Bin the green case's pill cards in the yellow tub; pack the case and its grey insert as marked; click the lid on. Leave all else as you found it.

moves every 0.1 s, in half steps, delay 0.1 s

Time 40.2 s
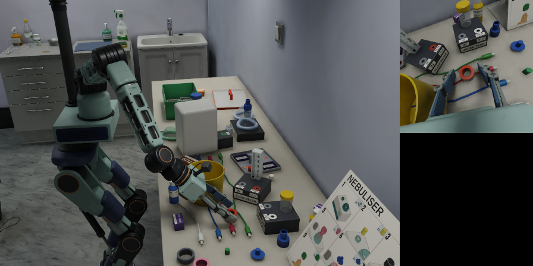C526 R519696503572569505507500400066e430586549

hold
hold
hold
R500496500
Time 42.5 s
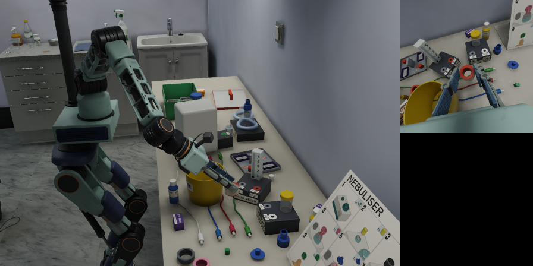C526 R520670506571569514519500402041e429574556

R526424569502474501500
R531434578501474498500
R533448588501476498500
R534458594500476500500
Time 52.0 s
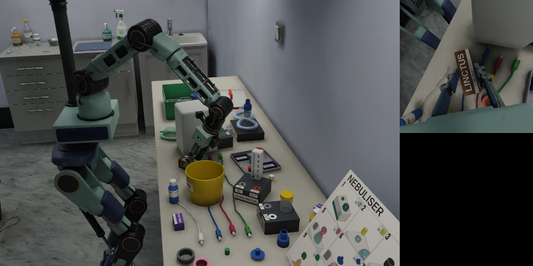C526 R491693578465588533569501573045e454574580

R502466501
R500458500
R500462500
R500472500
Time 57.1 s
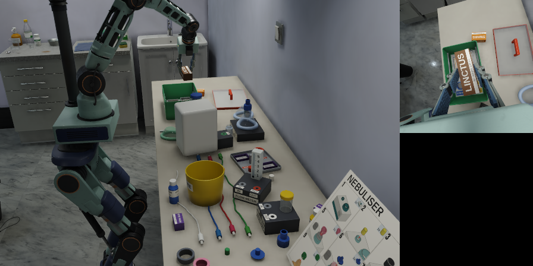C526 R480650735488587548598502521045e437550641

R497558560501508498500
R499546548501506498500
R500534534500504500500
R502522523
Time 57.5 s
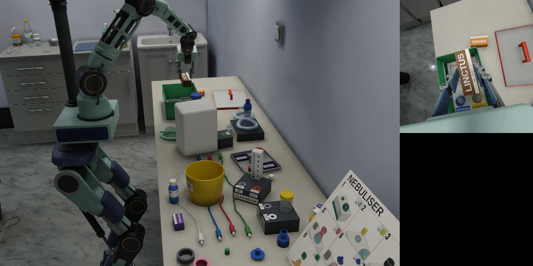C526 R479663749491587549599502516045e443557652

R501510508501502498500
R502502501
hold
hold
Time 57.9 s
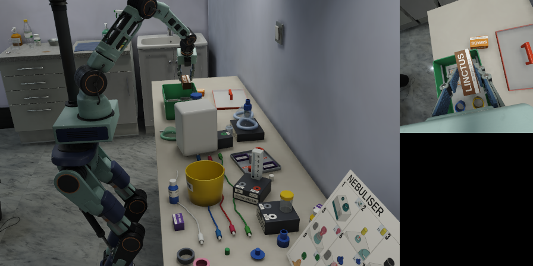C526 R479666752492587549599502514045e444559654

hold
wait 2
R498508499496500499500
R497518500493500499500
R496528502
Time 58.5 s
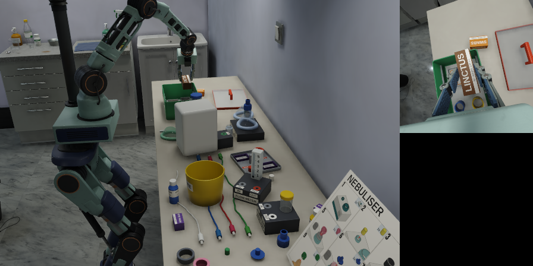C526 R479667752492587548599501514045e443559655

R498534499
R501542498
R501550498
R500556500
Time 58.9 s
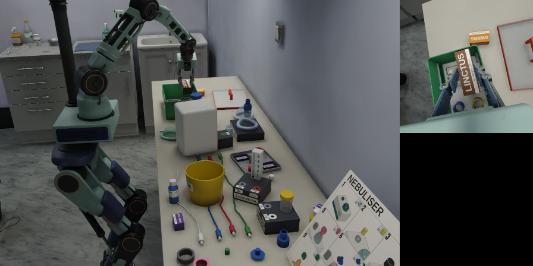C526 R478676752492588547599502514045e446564658

R500554500
R500546500
R500536497
R500530497
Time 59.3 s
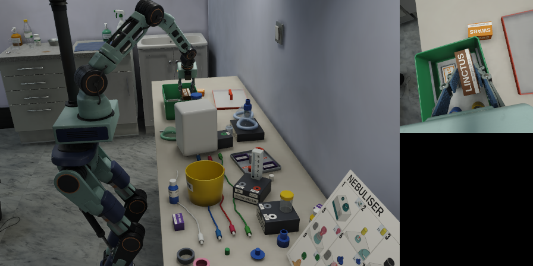C526 R478686752492588547599502514045e450568660

R500526500
R500518500
R500512497
R501508496
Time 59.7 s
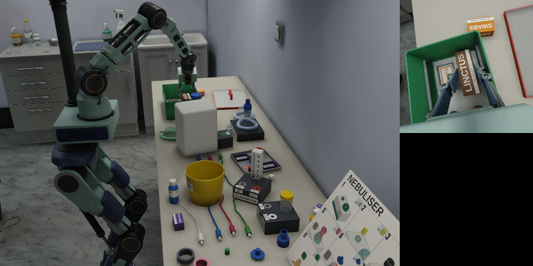C526 R478691752492588547599501514045e452571661

hold
hold
hold
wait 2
R501500498498500499506
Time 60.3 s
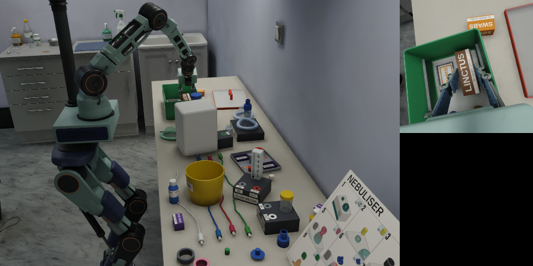C526 R478692752492588547599502514045e452572661

R501496498
R500482500500500500500
R500464500e492482488
R497442500e484470484
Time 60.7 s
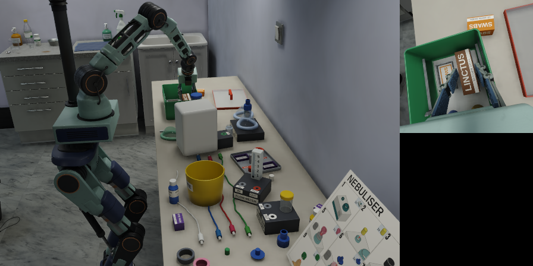C526 R479691751492588547599501514051e452571661

R497428500
R500422503
R504424508
R509438526500504500500
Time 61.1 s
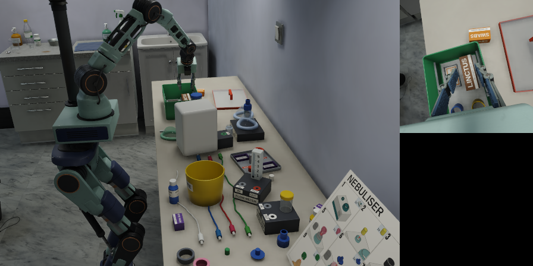C526 R478676752492588547599501514051e447563657

R515454547500508500540
R524476567500510500540
R531496581498510499540
R534520586498512499540
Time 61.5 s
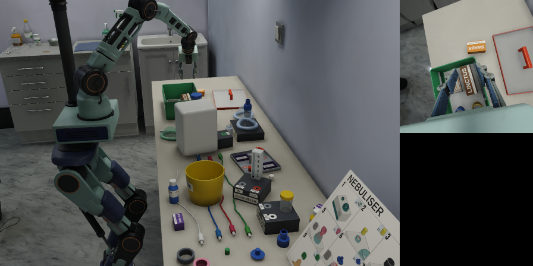C526 R482665761494588547600501509059e443564662

R531538584501514498538
R526554572501514498500
R522562558501512498500
R516560543501510498500
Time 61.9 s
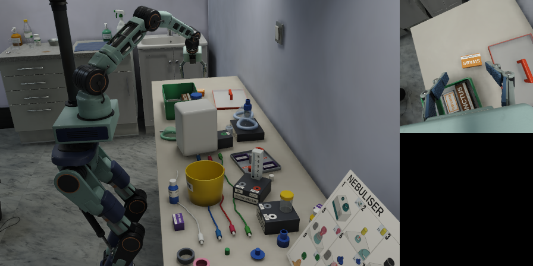C526 R489673778499589546600501500109e444579678

R514552530503508497500
R510538519503506497500
R504528511501504498500
R503514505
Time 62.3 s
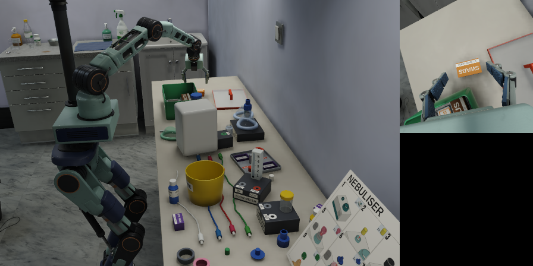C526 R492684786502588547600500494109e445590685

R502504501
hold
hold
hold
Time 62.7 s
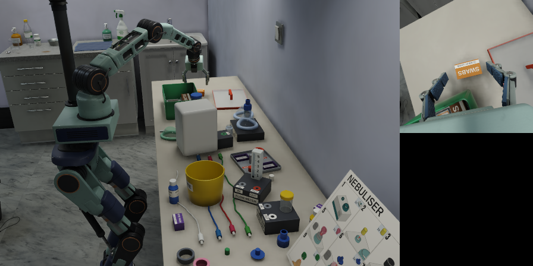C526 R492686787503588547600500493109e445591685

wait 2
R502518504
R504536508
R502544510
R502538510
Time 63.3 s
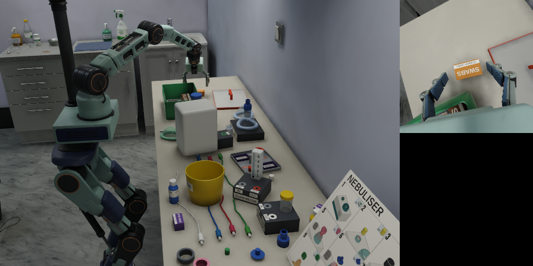C526 R492690787503588547600500493109e445594687

R500530506
R502520504
R500508503
hold
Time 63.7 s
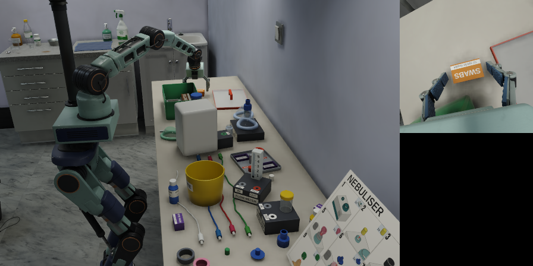C526 R493696789503588547600500493109e446600688

hold
R500500500500500500473
hold
hold
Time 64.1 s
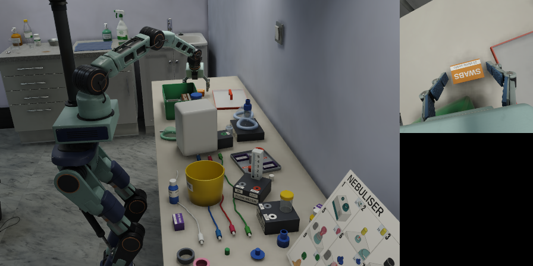C526 R493696789503588547600500493108e446600688

hold
hold
hold
R500498500
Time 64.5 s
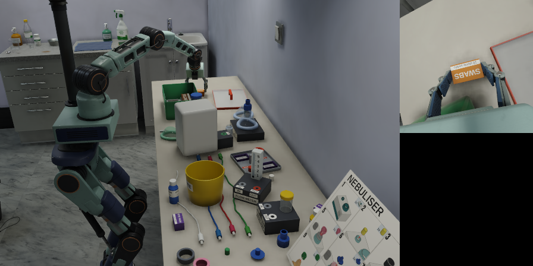C526 R493696789503588547600500493083e446600688

R500492500
R500480500
R500466500
R500458500
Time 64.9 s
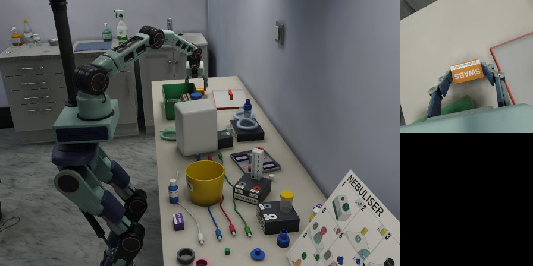C526 R493693789503588547600500493083e446599688

R498464499
R500474500
R500488500
R499496502
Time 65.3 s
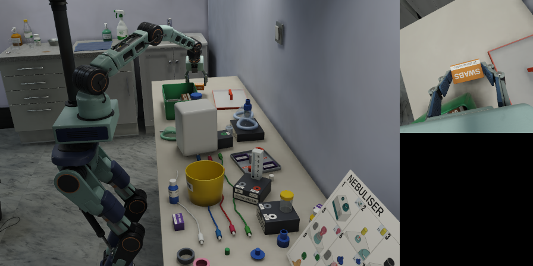C526 R493687789503588547600500493083e445595687

hold
hold
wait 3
R500486500500494500500
R498472499500486500500
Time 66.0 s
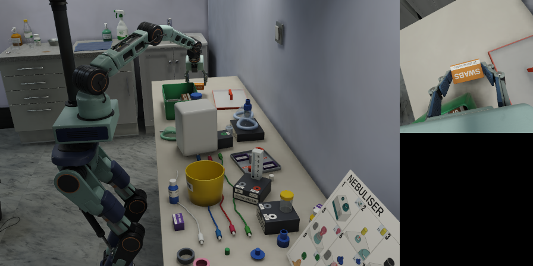C526 R492686789503588547600500493083e445595687

R497454497500476500500
R494444495500468500500
R490440494502464501500
R485442493502462501500
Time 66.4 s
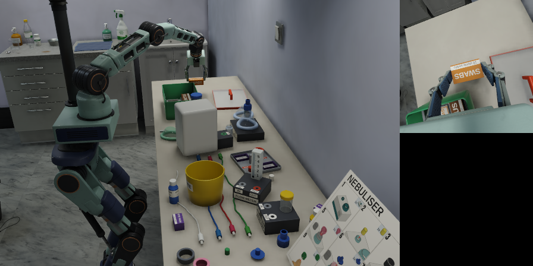C526 R492677789495588547599500510083e447594685

R481446489500462500500
R472452487500462500500
R462458483500462500500
R456464478500462500500
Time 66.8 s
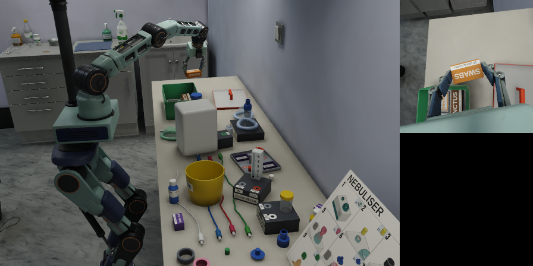C526 R487665787482588544592500538083e449596685

R448470475499462502500
R445474469499460502500
R447476466500462500500
R453476460500462500500
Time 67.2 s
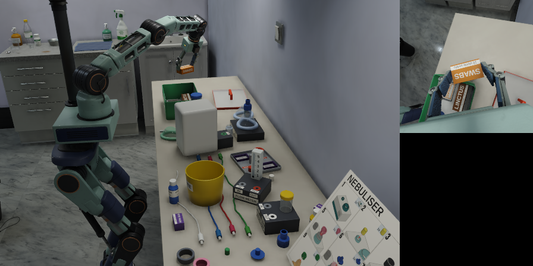C526 R476658781470588537577500564083e448591683

R463476453499462502500e508482481
R474476450499462502500e510488482
R487478444499462502500
R492482441499462502500
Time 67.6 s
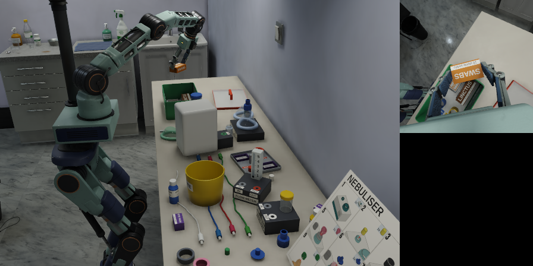C526 R468653771461588527556500583083e449585678

R494500445499460502500
R493516452499460502500
R489532460499462502500
R488540464500462500500
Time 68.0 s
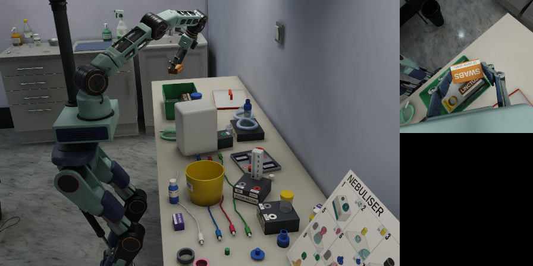C526 R466652760454588514529500596083e450585677

R486546467500462500500
R486550473500464500500
R487548478499470502500
R489540483498474499500
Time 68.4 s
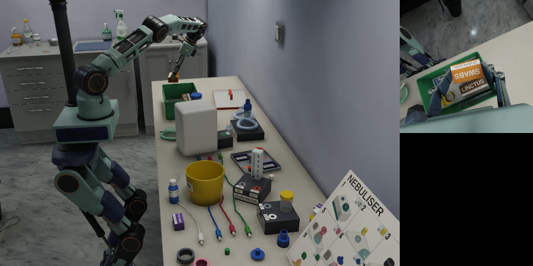C526 R463662753452587501501499600083e451589678

R492530488498482499500
R494518492500488500500
R497510497
hold
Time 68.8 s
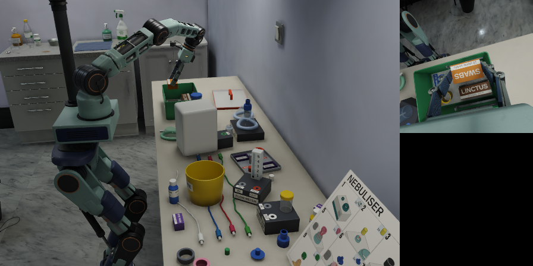C526 R462669750452587494486500599083e451592680

R500500500
hold
hold
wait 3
R500508506
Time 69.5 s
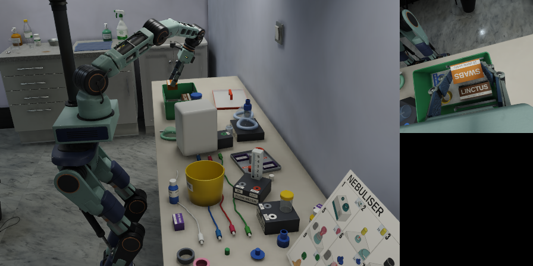C526 R461669750452587493486500599083e451592680

R501520508500500497500
R500528506
R499530502
R500540500
